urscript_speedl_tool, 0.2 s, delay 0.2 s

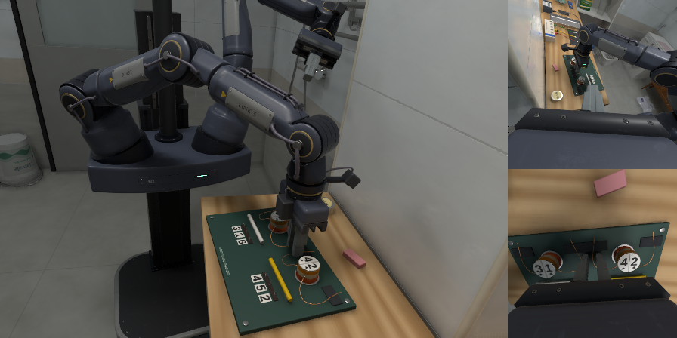R 109 408 485, 0 100 0, 29 0 -96, 14. L 138 136 768, -27 52 -81, -95 -29 13, 0. Camera 438, 3 45 89, 100 -7 0

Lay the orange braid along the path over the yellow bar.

speedl(in_tool([0.000, -0.002, 0.003, 0.00, -0.02, 0.00]), a=5) # right
rq_move(255) # right
speedl(in_tool([0.000, 0.000, 0.000, 0.00, 0.00, 0.00]), a=5) # left
rq_move(255) # left
